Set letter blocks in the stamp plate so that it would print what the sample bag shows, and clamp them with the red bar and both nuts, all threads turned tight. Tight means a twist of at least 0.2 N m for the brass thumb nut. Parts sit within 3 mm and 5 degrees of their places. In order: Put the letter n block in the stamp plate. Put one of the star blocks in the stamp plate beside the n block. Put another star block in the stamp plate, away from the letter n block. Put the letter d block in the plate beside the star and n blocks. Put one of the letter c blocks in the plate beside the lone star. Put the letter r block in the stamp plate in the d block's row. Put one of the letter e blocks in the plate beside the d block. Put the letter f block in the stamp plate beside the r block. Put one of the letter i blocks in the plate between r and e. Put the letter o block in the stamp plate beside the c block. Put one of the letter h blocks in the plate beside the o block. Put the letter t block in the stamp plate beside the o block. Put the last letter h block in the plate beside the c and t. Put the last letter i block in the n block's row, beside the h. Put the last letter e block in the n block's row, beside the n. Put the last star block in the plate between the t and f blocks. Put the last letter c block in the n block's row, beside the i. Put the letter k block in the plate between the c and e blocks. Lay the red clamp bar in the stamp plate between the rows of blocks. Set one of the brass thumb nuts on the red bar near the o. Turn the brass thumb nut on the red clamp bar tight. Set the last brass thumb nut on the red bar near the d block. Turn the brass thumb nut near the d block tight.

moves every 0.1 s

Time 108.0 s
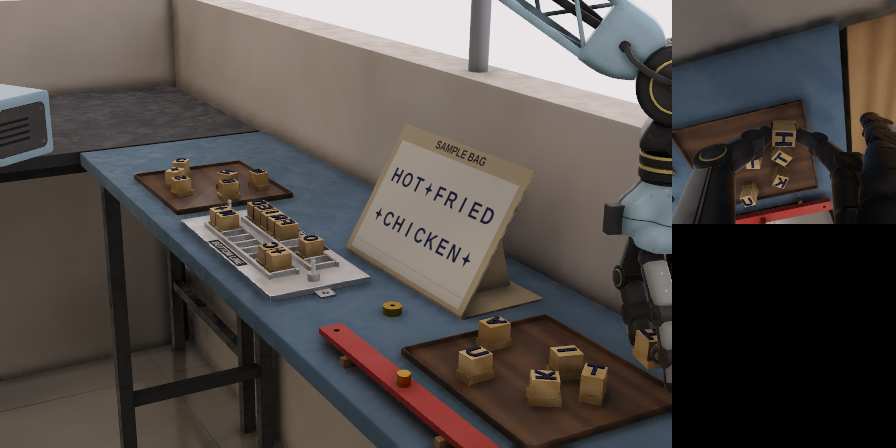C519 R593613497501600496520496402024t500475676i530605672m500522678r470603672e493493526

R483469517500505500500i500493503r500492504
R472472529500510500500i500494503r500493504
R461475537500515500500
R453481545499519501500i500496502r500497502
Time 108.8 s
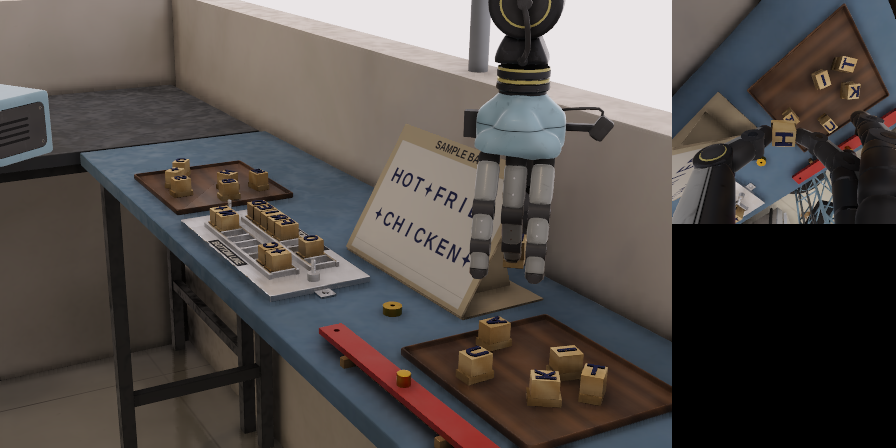C519 R557599531500600496472497404024t500475676i530595676m500522678r470595676e473455552

R448501551500521502500e474476537
R448503550500521501500e474479537
R448504550500520501500e474481536
R449505550500520501500e474484536
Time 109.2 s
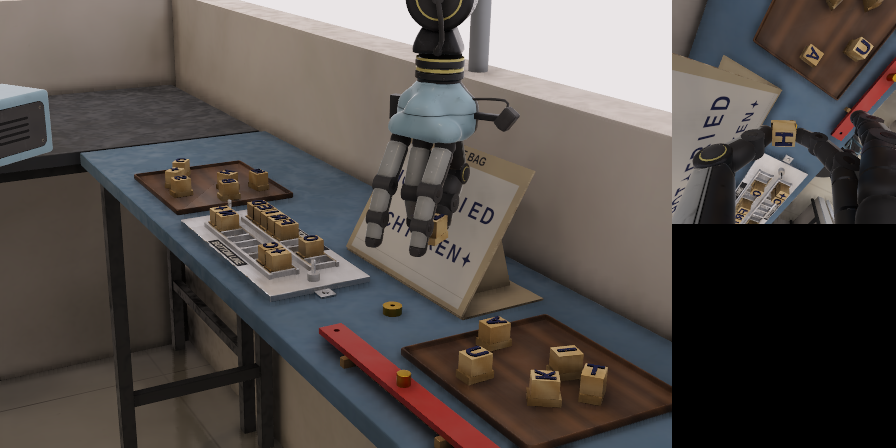C519 R537600550499600497447497415024t500475676i530595676m500522678r470595676e462445567

R449508550500520501500e475488535
R449509550500520501500e475491534
R450511549500520501500e476493534
R454513545500519501500e480496531
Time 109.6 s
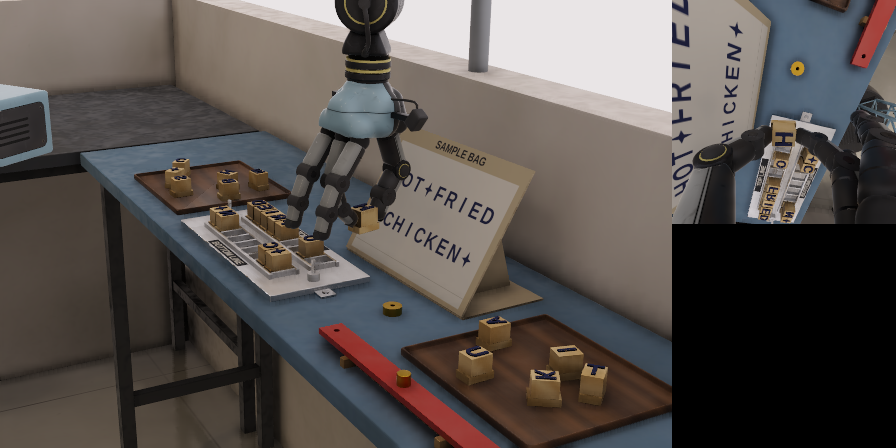C519 R513604574498600498422497438024t500475676i530595676m500522678r470595676e450440582

R459514539500517501500e484499528
R468515531500512501500e489502522
R477514523500507501500e495504515
R488512512500503501500
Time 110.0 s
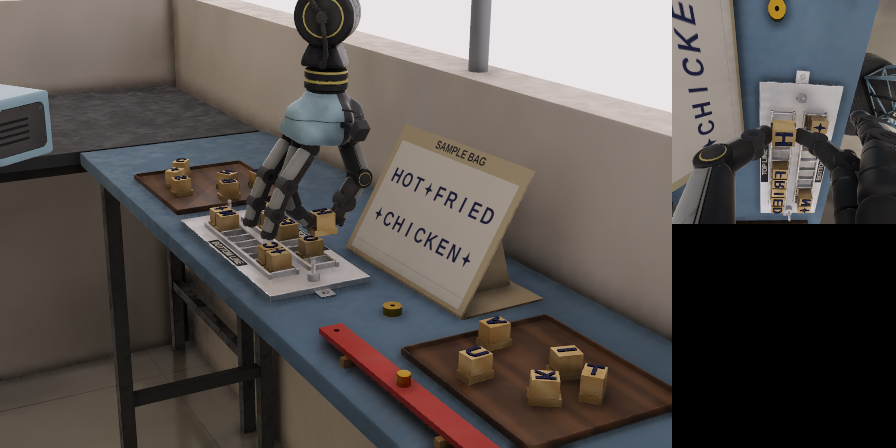C519 R500611586497600498413496451024t500475676i530595676m500522678r470595676e445441592

R496509504
R500505500
hold
R500500500
hold
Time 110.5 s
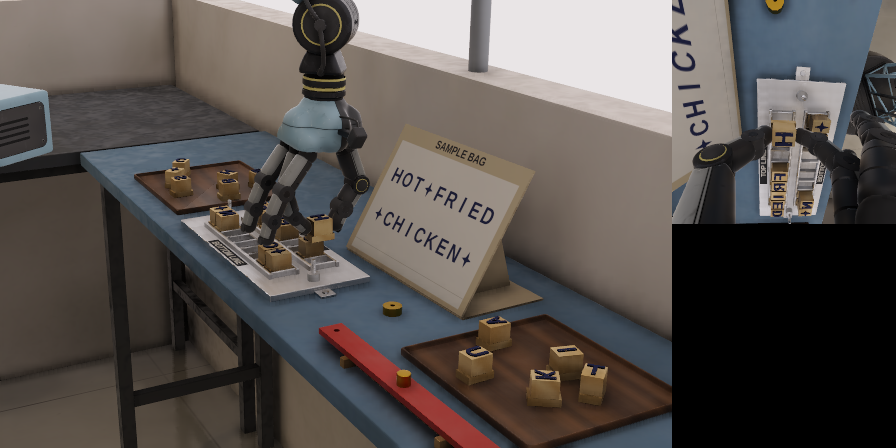C519 R500613586496600498413496451024t500475676i530595676m500522678r470595676e447442593

hold
hold
R500502500
R500505501
R500511501500499500500
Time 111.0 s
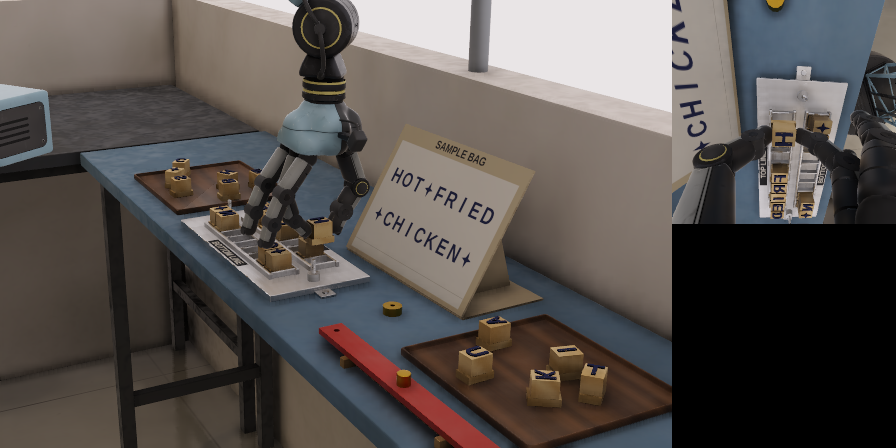C519 R500614587496600498413496451024t500475676i530595676m500522678r470595676e447443593

R499516501
R499516500
R500512500
R500508500
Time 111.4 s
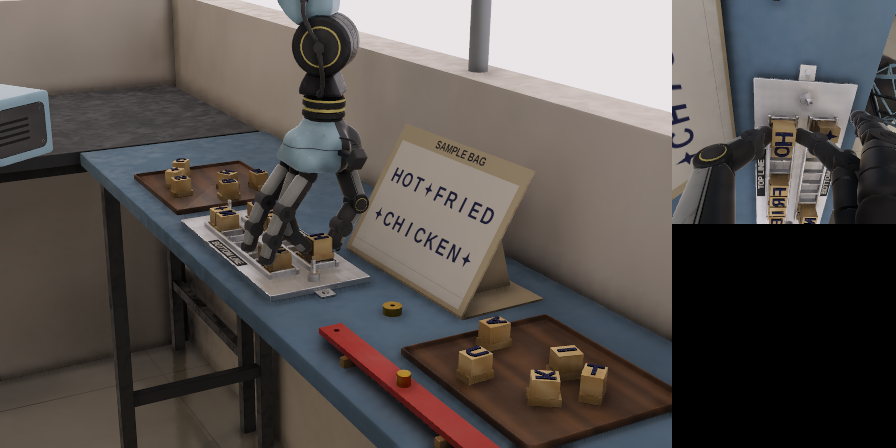C519 R500620587496600498413496451024t500475676i530595676m500522678r470595676e452447594

R500507500
R500506500
R500505500
R500504500
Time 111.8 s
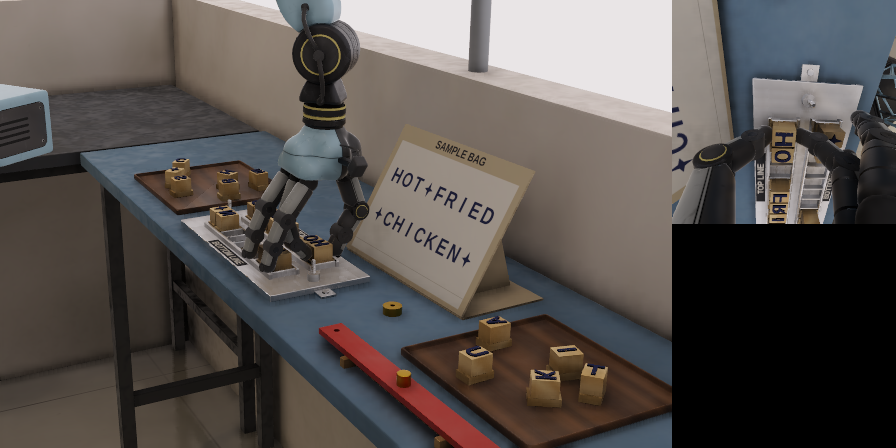C519 R500623587496600498413496451024t500475676i530595676m500522678r470595676e454449594

hold
hold
R499502500
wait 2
Rt500506498m500490497
R499501500t500499500m500499500
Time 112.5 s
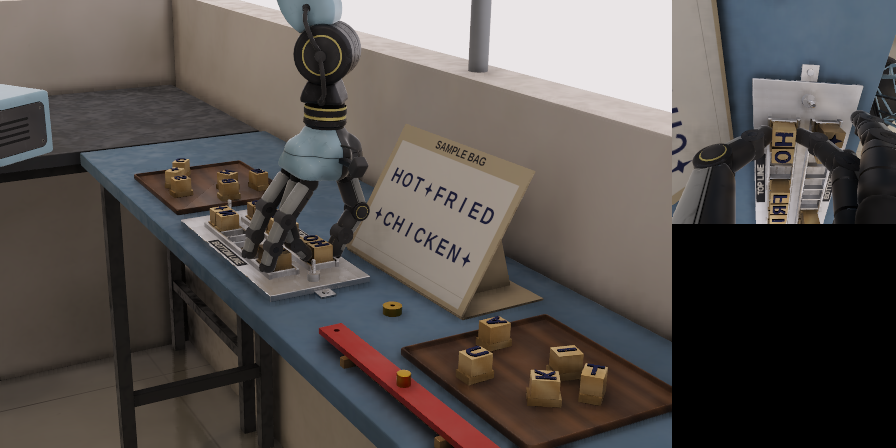C519 R500623587496600497413495451024t500474676i530595676m500522678r470595676e454449594

Rm500501500
hold
Rt500499500m500501500
Rm500502500
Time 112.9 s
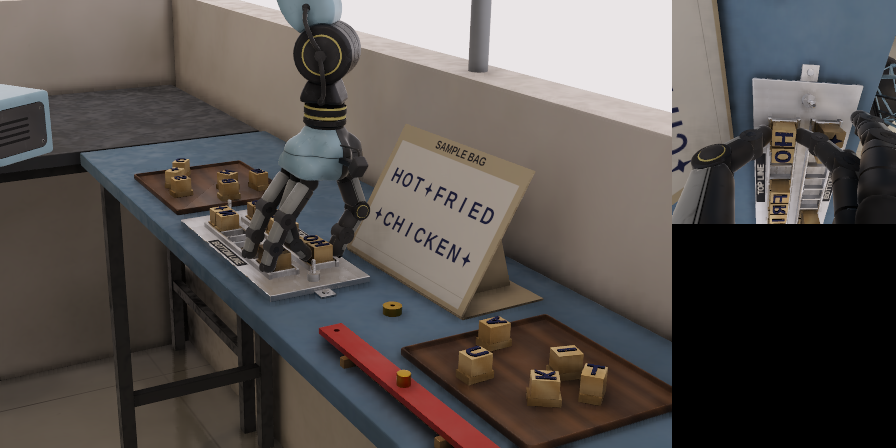C519 R500623587496600498413495451027t500473676i530595676m500523678r470595676e454449594

Rt500496500m500505500
R499500500m500506500
R499498500
R499494500t500499500m500506501
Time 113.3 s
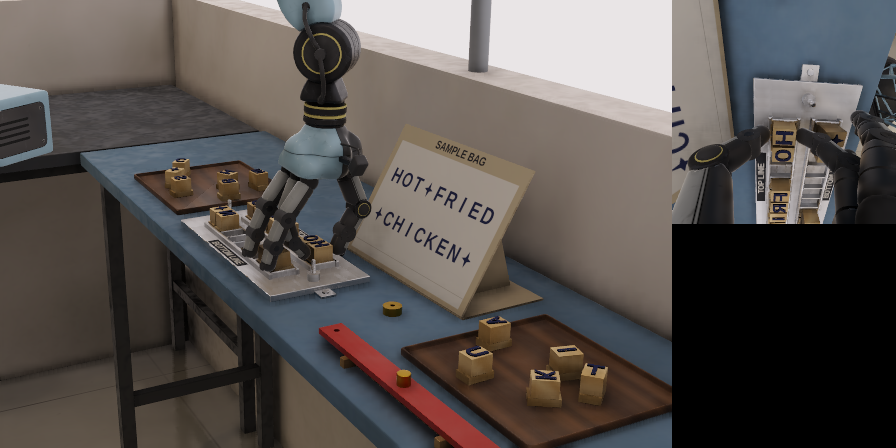C519 R500622587496600498413495451034t500469676i530595676m500526677r470595676e453449594

R499486500t500501500
R500479499t500500499i500504498m500504500r500504498
R504478495500499499500t500499500i500516491m500501500r500516491
R508482490500498500500t500499500i500522487r500517491
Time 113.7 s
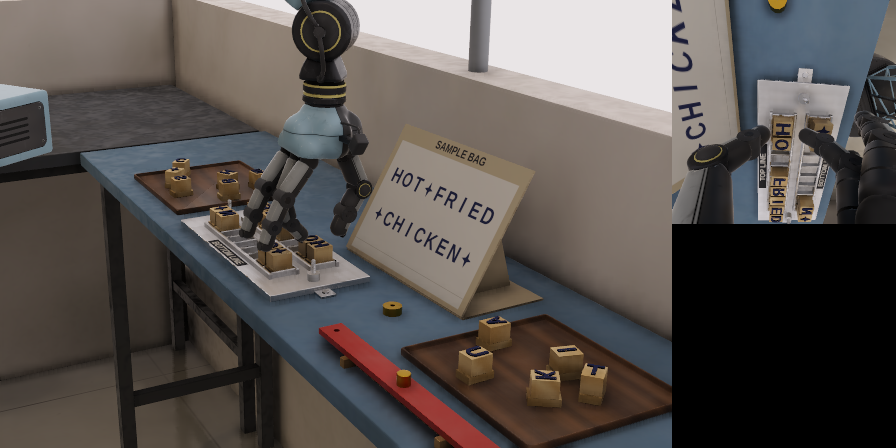C519 R501614585497600498414496450038t500469676i530604672m500530678r470603672e448444593

R516488482500495500500i500521486m500499500r500516490
R523492472500493500500i500515489r500515489
R531496461500491500500i500509493e520504473
R539499454500491500500r500509492e526508468
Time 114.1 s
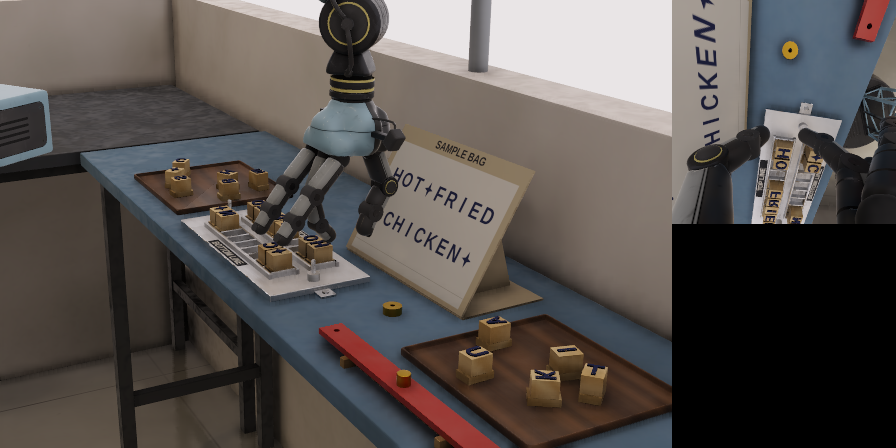C519 R512611572497600498420496440037t500469676i530623658m500530678r470621660e452443585

R541500449500491500500i500502498r500505496
R541500449500491500500i500501499r500503497
R541500450500490500500
R542500450500490499500i500503497
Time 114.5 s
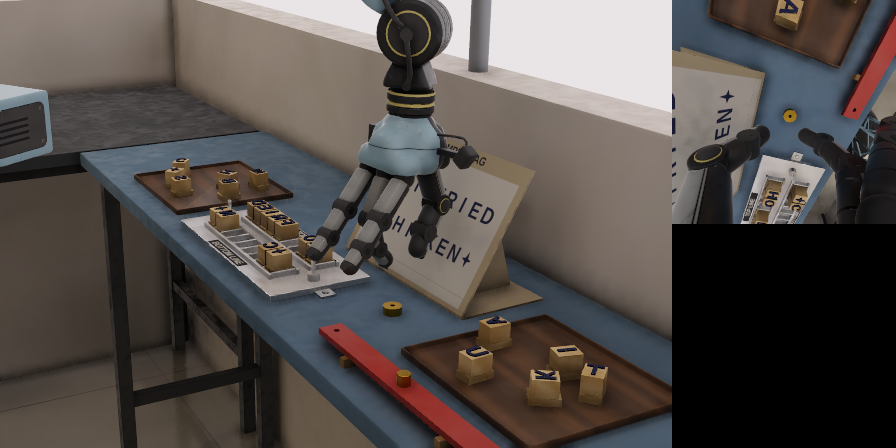C519 R530611550497600497429496429037t500469676i530622659m500530678r470621660e464449572

R542500449500491499500r500504496
R541500449500491499500r500505496e523517464
R541500450500491499500
R541500449500491499500r500504496
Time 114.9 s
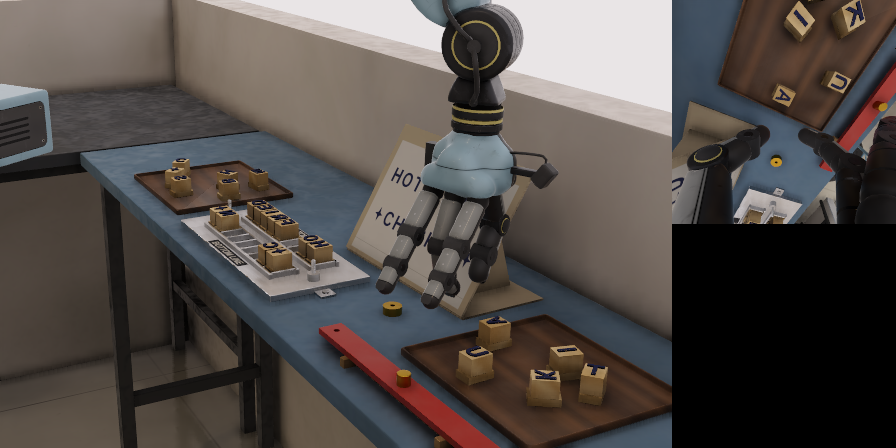C519 R546611531497600497439496421037t500469676i530622659m500530678r470623658e474456557

R541500450500490499500i500504496r500501499
R541500450500490499500
R541500449500491499500
R540501451500491499500
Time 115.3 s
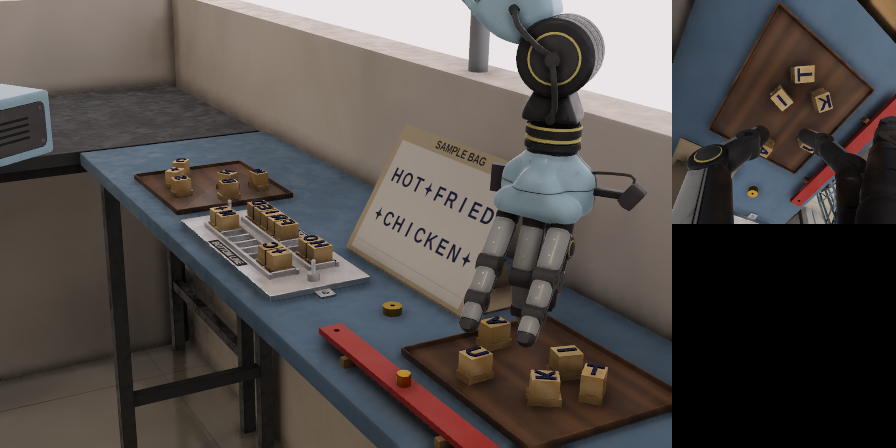C519 R566611507498600497452496412037t500469676i530622659m500530678r470625657e483468543

R534502458500491499500e514527468
R527503468500492499500e511523473
R518505478500494499500
R511508488500497499500
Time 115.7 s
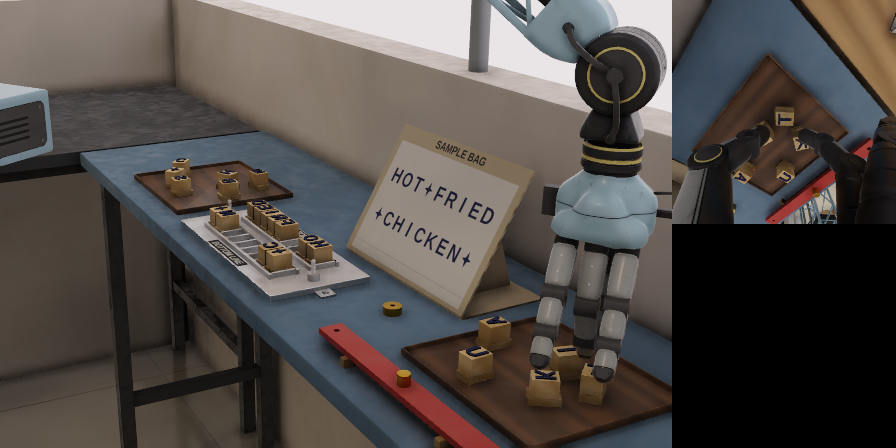C519 R577613494498600497462496407037t500469676i530622659m500530678r470625657e488479532

R504511495
R501510499
R499507500
hold
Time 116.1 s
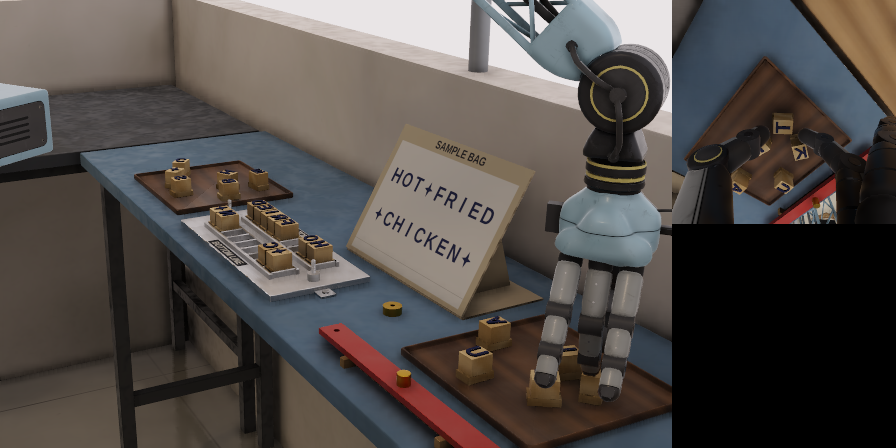C519 R577616493498600497462496407037t500469676i530622659m500530678r470625657e490482531

R500500500
hold
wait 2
R500504501500498500500
R500509501
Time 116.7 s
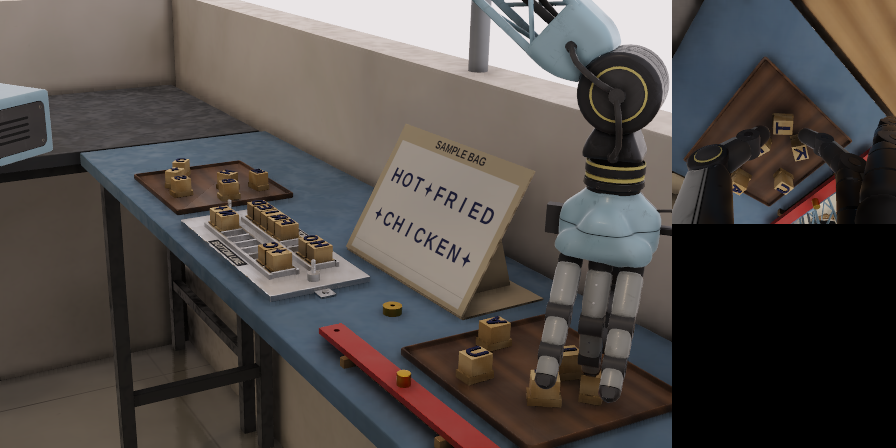C519 R577617493499600497463496407037t500469676i530622659m500530678r470625657e490482531

R500514501500499500500
R500516500
R499513500
R499509500t500502500i500503498m500498500
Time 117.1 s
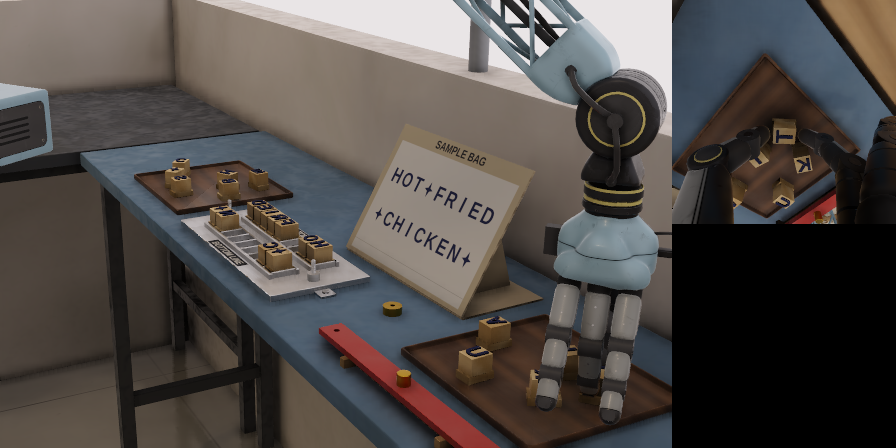C519 R577623494498600497464496407037t500469676i530622659m500530678r470625657e491486530

Rt500505500m500495500
Rm500492500
Rt500505500m500495500
Rt500505500m500495500
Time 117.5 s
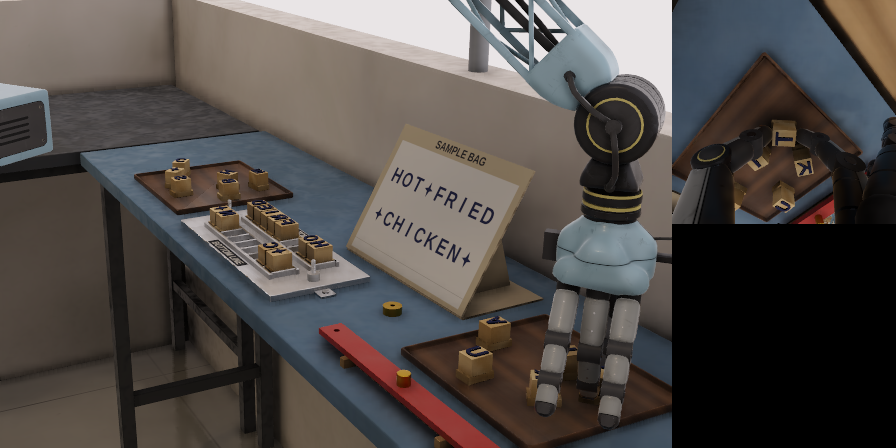C519 R577624494499600497464496407028t500473676i530624657m500524678r470625657e492487530

Rt500502499m500497499
Rt500506498i500495504m500489496r500496503
Rt500510496i500493506m500482493r500493506
Rt500512496i500493506m500481493r500493506
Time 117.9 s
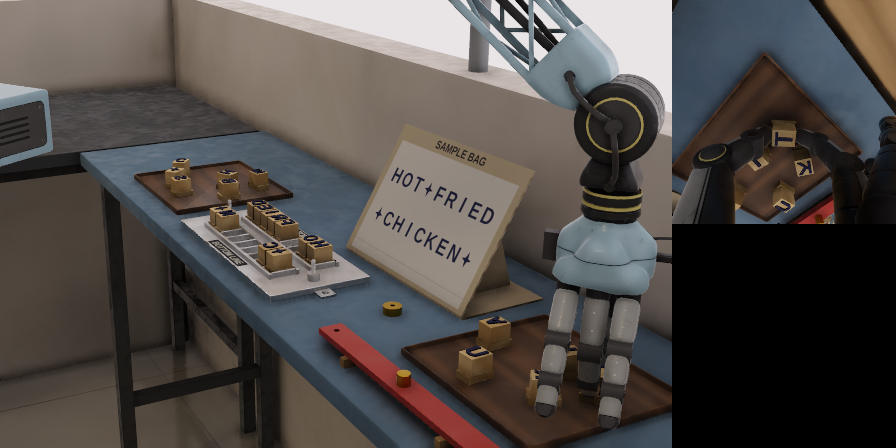C519 R577624494499600497464496407025t500474675i530620661m500522677r470620661e492487530

R500499500t500512496i500492506r500492506
R500497500i500492506r500492506
R500492500i500492506r500492506
R500486500i500492505r500492505
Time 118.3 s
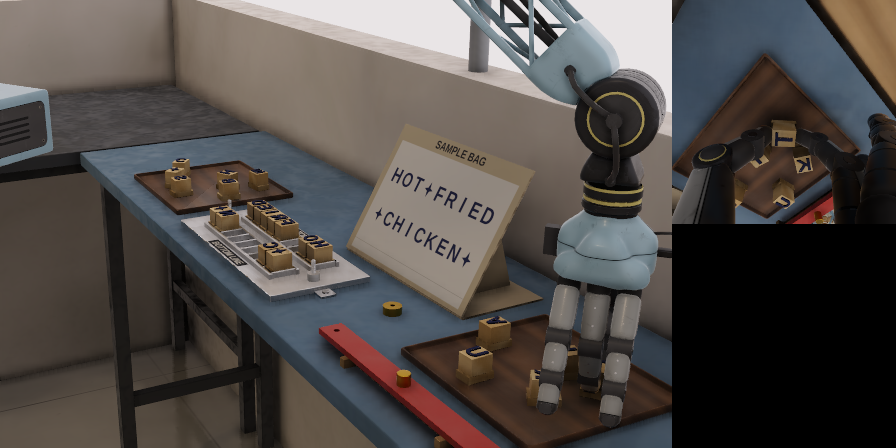C519 R578622494499600497464496407024t500474675i530611668m500522677r470611668e491486530

R500478500i500492505r500492505
R499472501i500492505r500492505
R496472505500501500500i500492505r500492504
R491476511500502500500i500492504
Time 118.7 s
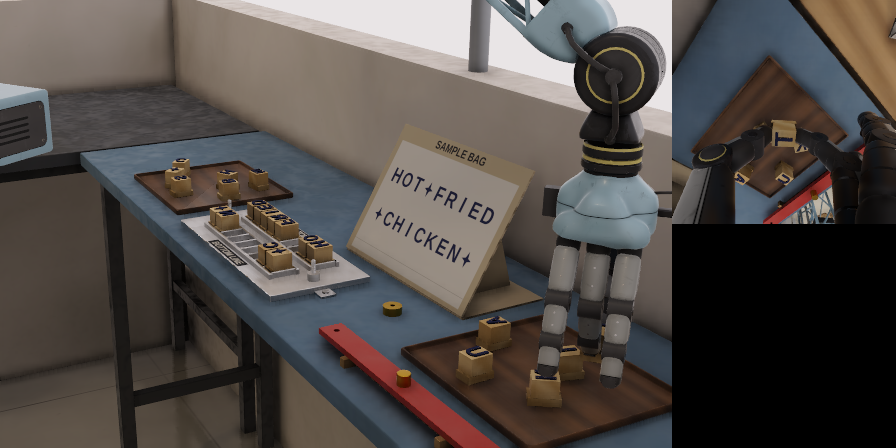C519 R576611495499600497463497407024t500474675i530602673m500522677r470601674e488479532

R484483521500505500500
R476488532500507501500r500495502
R466494544500509501500i500497501e483470529
R459498553499510501500e479468534
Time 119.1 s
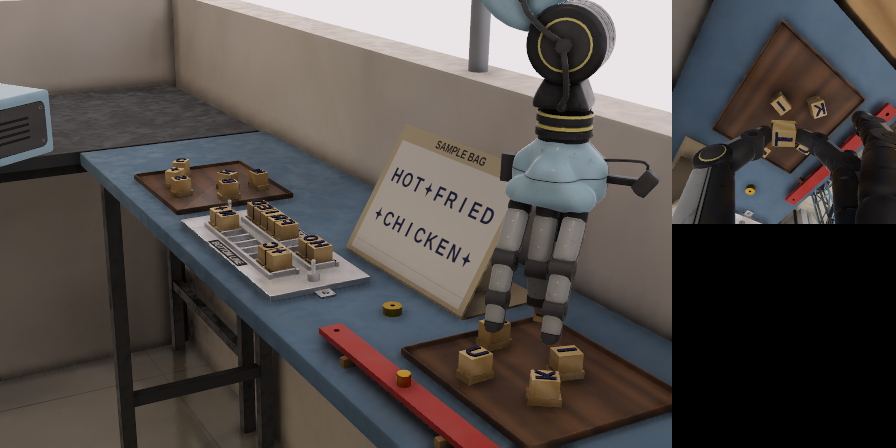C519 R564607510499600497453497412024t500475675i530596676m500522677r470596676e482467541

R455499557499510501500e478469538
R454499558500510501500
R454500557500510501500
R455500557500510501500
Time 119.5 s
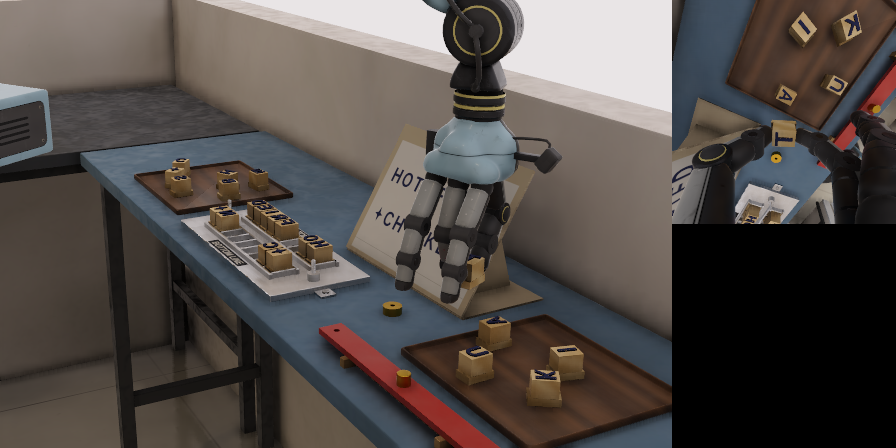C519 R547607532498600497441496419024t500475675i530595676m500522677r470595676e472454557

R455500557500510501500
R455500557500510501500
R455500557500510501500e473483533
R455499557500510501500
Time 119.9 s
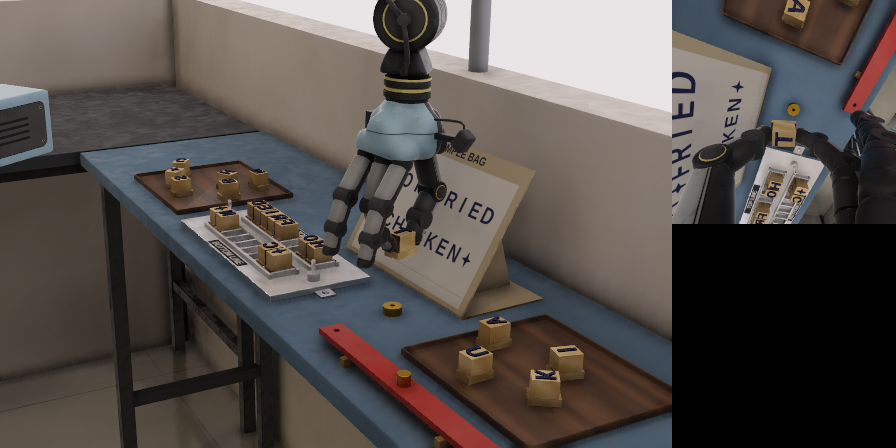C519 R527607556498600497430496429024t500475675i530595676m500522677r470595676e461446573

R455499557500510501500
R456500557500510501500
R456501557500510500500
R457500555500510500500
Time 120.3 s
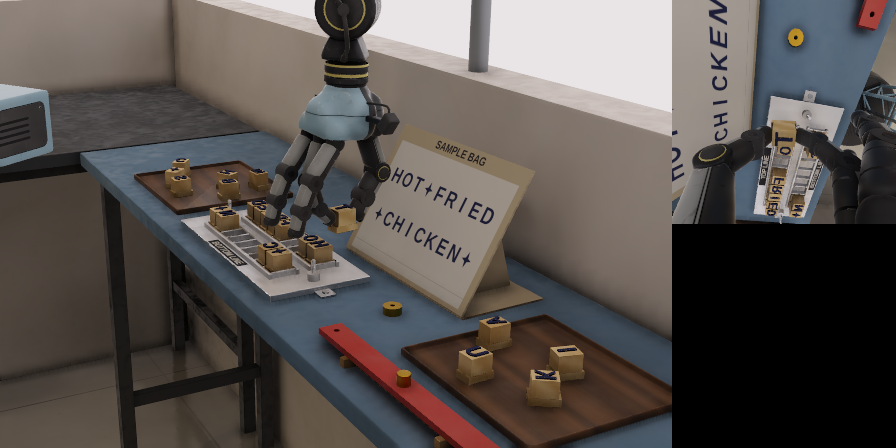C519 R508607581498600497419497441024t500475675i530595676m500522677r470595676e447441588

R462501547500509501500e475494524
R470505537500508501500
R481509524501506501500
R489511515501503500500
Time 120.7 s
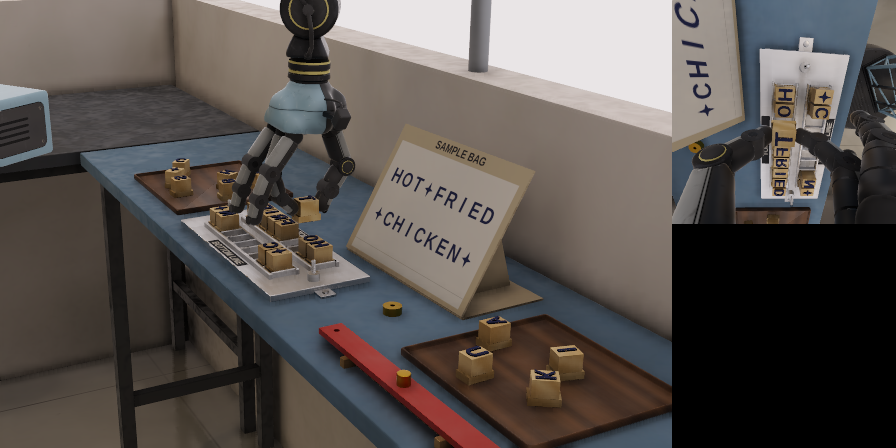C519 R494610598497600498412496452024t500475675i530595676m500522677r470595676e439440598

R495510507
R498508501
R500505499500500501500
hold
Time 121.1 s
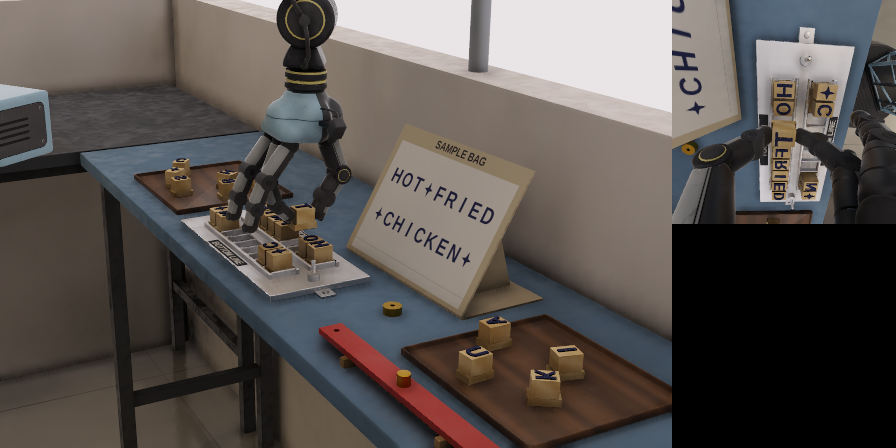C519 R493613599497600498412496452024t500475675i530595676m500522677r470595676e441442599

hold
R500500500
hold
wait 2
R500501501
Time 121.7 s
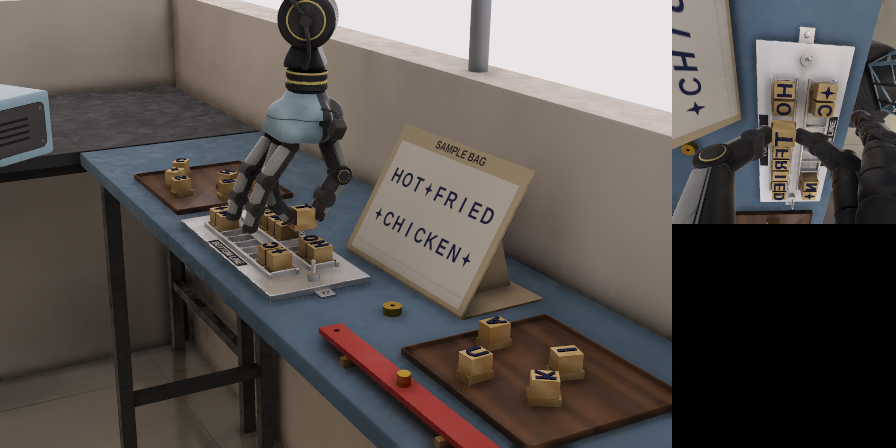C519 R493613599496600498412496452024t500475675i530595676m500522677r470595676e441442599

R500505501
R500511501
R500516501
R500516500
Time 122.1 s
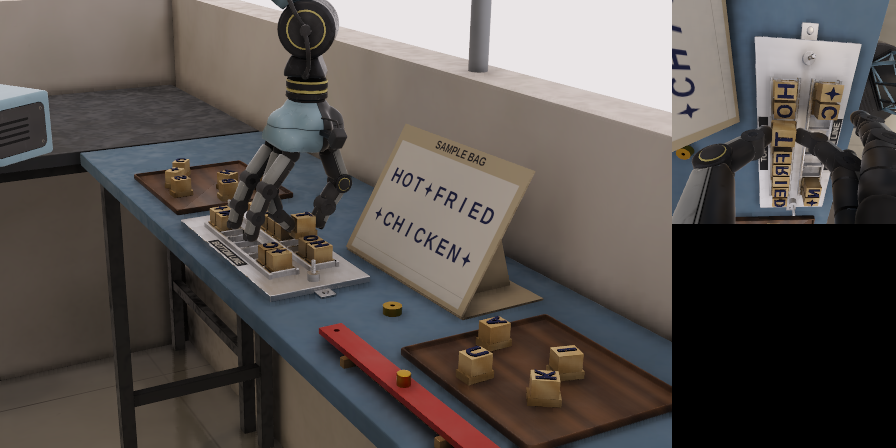C519 R493617599496600498412496452024t500475675i530595676m500522677r470595676e444445600

R500512500
R500508500
R499507500
R500506500
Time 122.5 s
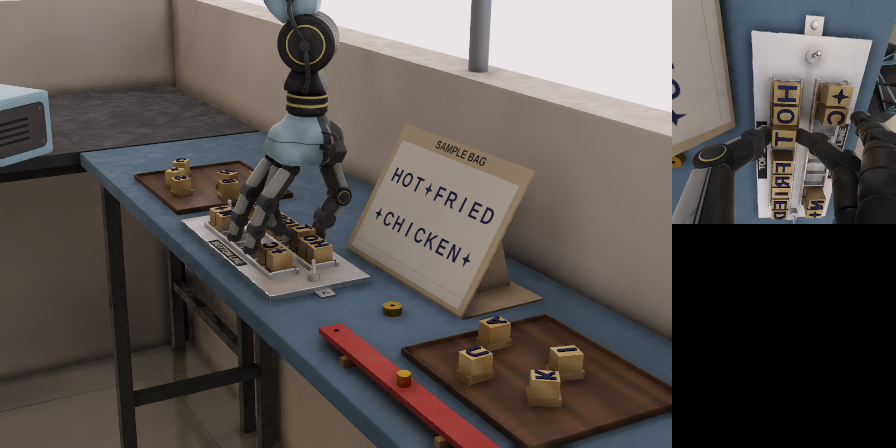C519 R493621599496600498412496452024t500475675i530595676m500522677r470595676e447448601

R500506500
R500506501
hold
R500501501
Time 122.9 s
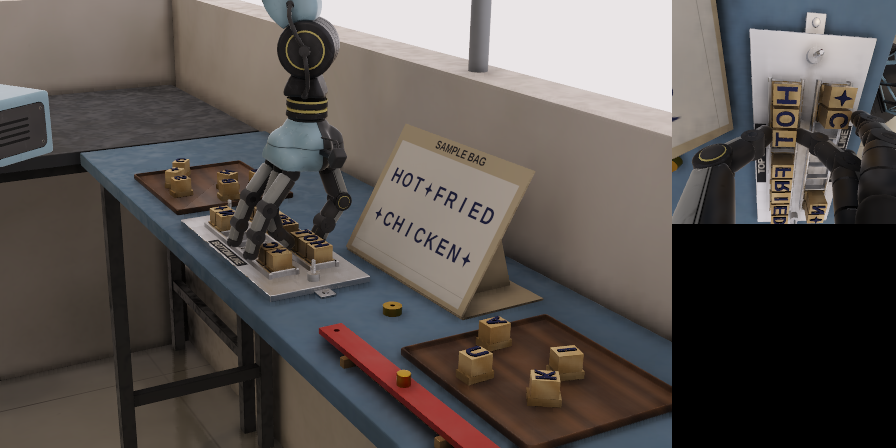C519 R493623599496600498412496452024t500475675i530595676m500523677r470595676e448449601

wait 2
Rt500506498m500491497
R500500500t500501500m500499500
Rt500499500m500501500
Rt500499500
Rt500499500
R500500500t500499500m500501500
Rt500497500m500502500
R500499500
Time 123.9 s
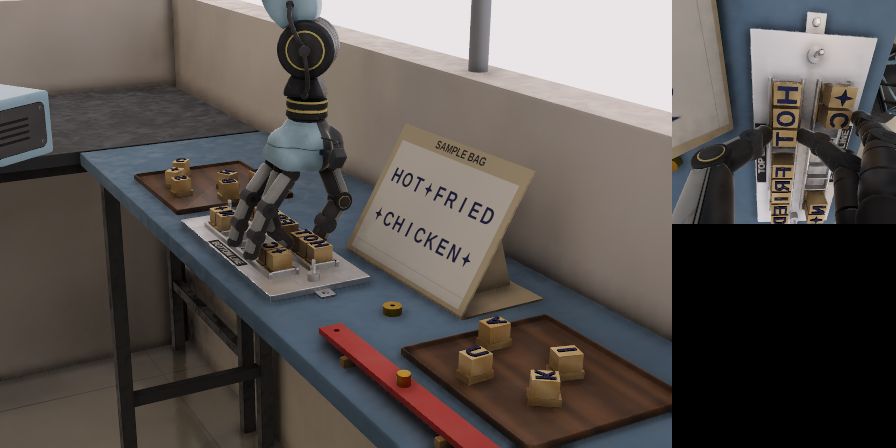C519 R493623599496600498412496452029t500473675i530595676m500526678r470595676e448449601

R500496500
R500492500i500514493m500501500r500514493
R500485500t500499500i500520489m500501500r500520489
R500479501500499500500t500498500i500522486m500502500r500522486
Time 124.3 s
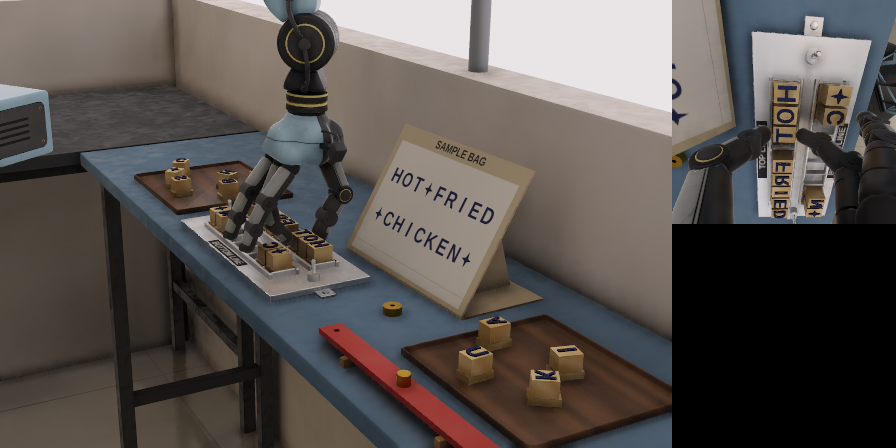C519 R493619599497600498412496452033t500471676i530606671m500527678r470606671e446446601

R498479505500495500500i500515489m500502500r500515489
R495482511500490500500i500511491r500511491
R490488522500481500500i500507494m500501500r500507494
R485492533500472500500i500505496
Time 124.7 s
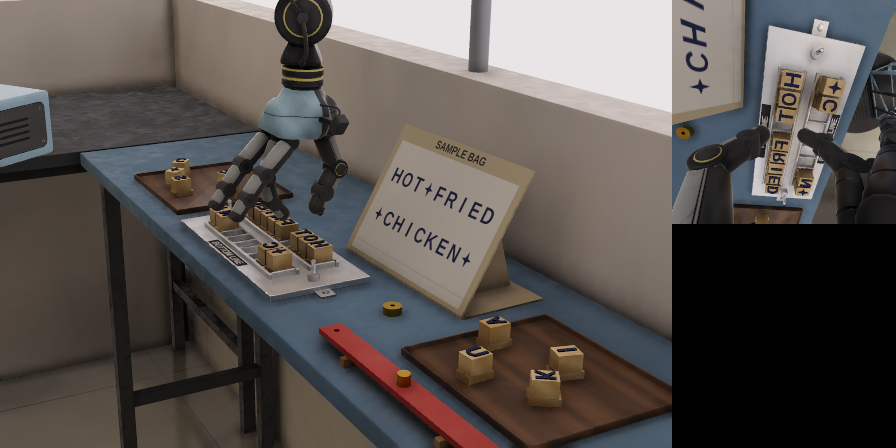C519 R491612604497600498421496438036t500469676i530622659m500529678r470622659e438441601

R479496546500466500500r500502498e484496511
R475499556500464500500e483499516
R474500560500463500500e482502519
R473500561500462500500r500501500e483503519
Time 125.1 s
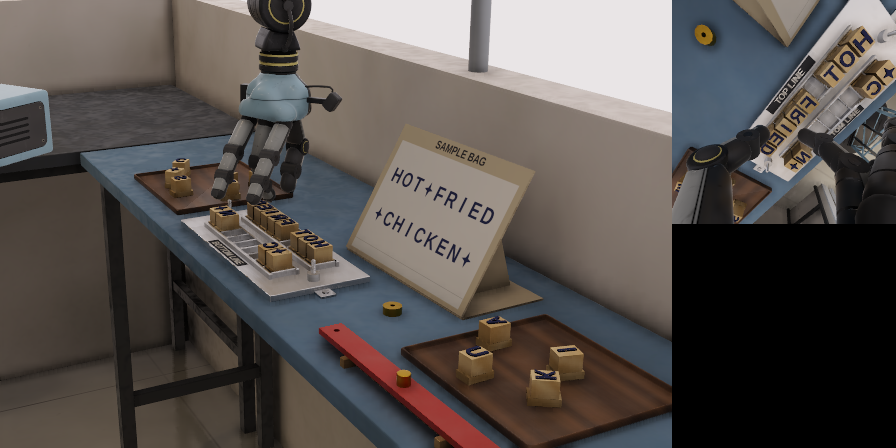C519 R481611626499600496464496407037t500469676i530625657m500529678r470624657e431440607

R473500560500462500500
R473500559500463500500
R473501560501463500500
R473500560501463500500
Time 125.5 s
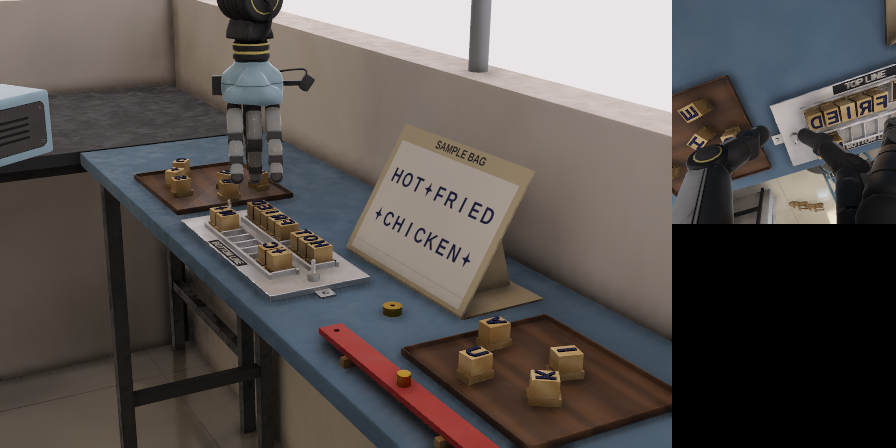C519 R471611649501600495513495401037t500469676i530625657m500529678r470625657e424443616

R473500559501463501500
R474500558501463501500e496510514
R478502549501465500500e500510512
R482503539501469500500e502510510
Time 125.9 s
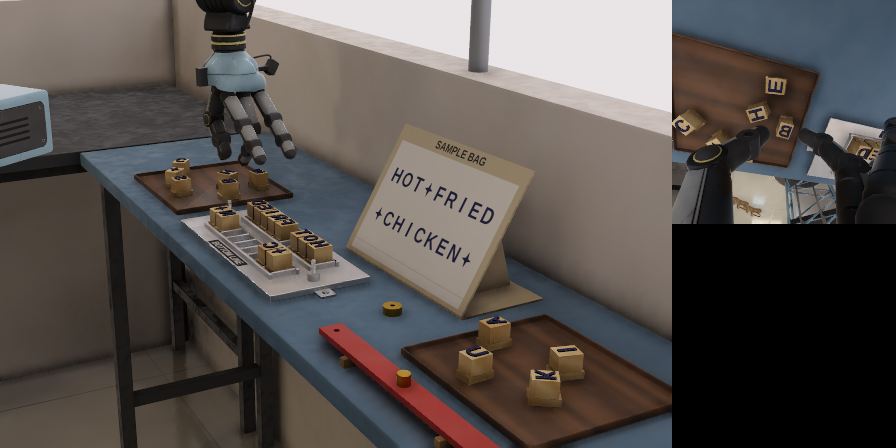C519 R458611676503600497568496427037t500469676i530625657m500529678r470625657e421447623

R488506526500478500500e504510508
R494508516501487500500e504509506
R497510506501494500500
R499510501
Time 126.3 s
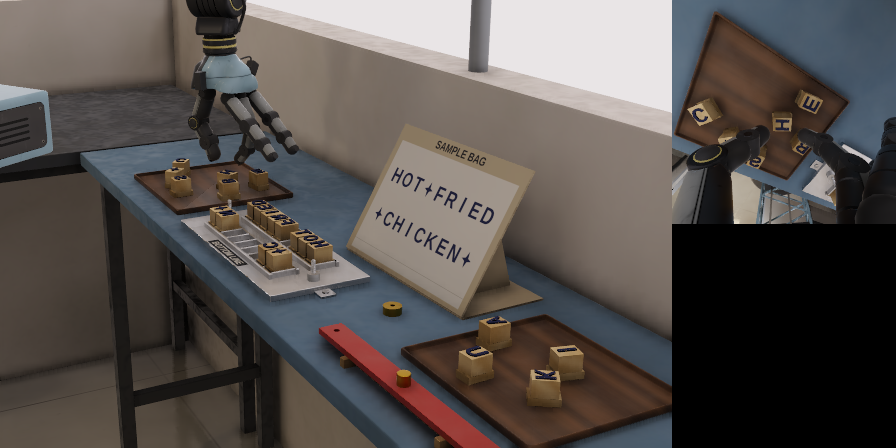C519 R454614684504600498584496446037t500469676i530625657m500529678r470625657e422451626

R500507500
hold
hold
R500500499
hold
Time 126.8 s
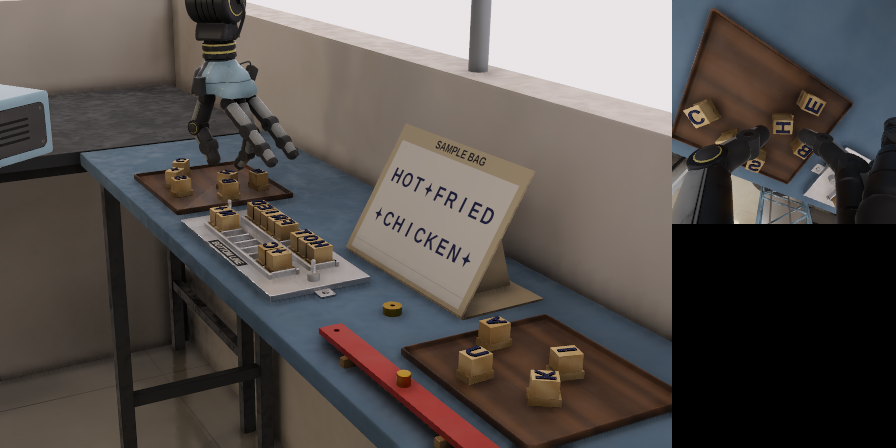C519 R454616684504600498584496445037t500469676i530625657m500529678r470625657e422452627

hold
R500504500
R499509500500499501500
R499515500
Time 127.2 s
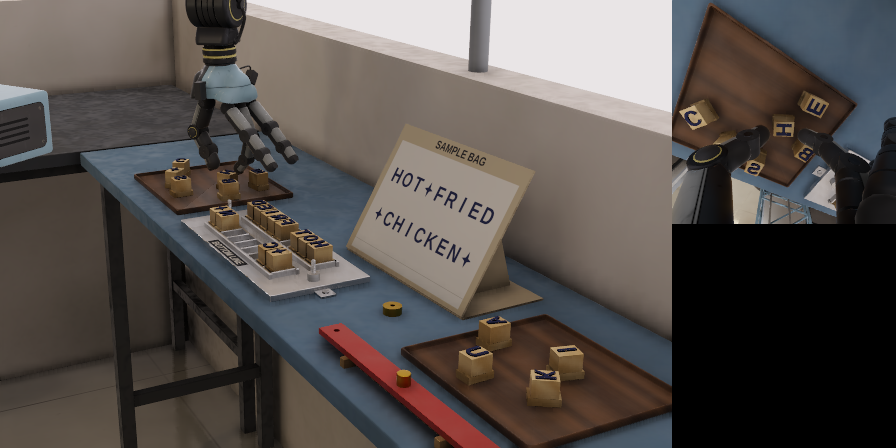C519 R454619684503600498584496446037t500469676i530625657m500529678r470625657e423453628

R500517499
R500513499
R500508500t500501500m500499500
R500503500t500505500m500495500
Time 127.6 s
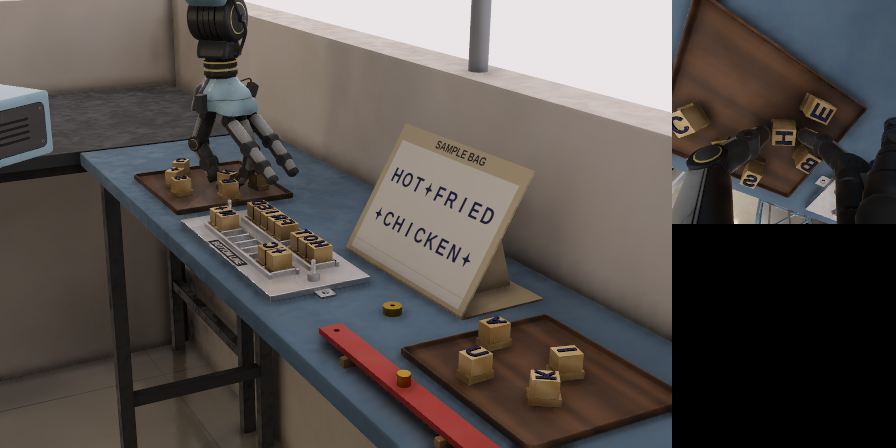C519 R454624684503600498584496446036t500469676i530625657m500529678r470625657e424457631

Rt500508500
Rt500504500m500495500
Rt500504500m500495500
Rt500501500m500497499
